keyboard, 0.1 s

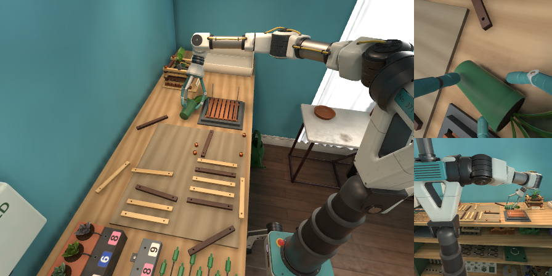R -72 676 890, -20 83 -52, 30 56 77, 71, tips 0 -41 200, 37 21 200, -36 21 200. Base. Camera 721, 2 71 70, 100 -3 0

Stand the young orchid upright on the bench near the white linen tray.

> x16 thumb 0 -1 0 index 1 0 0 middle -1 0 0
